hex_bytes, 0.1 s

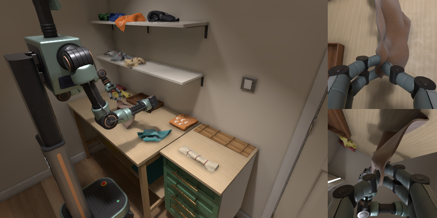R -232 618 1182, -62 47 63, -46 43 -78, 0, tips 0 -6 146, 12 7 148, -12 6 147. L -390 626 1341, 50 84 -21, -70 25 -67, 0, tips 0 7 143, 12 -10 145, -12 -9 145. Base. Camera 816, -1 48 88, 100 3 0

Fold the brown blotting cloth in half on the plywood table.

8787C68267F581280DFF78008008008008008008008008007CC7B885D7D57EE7DEFFF800800800800800800800800800800800800
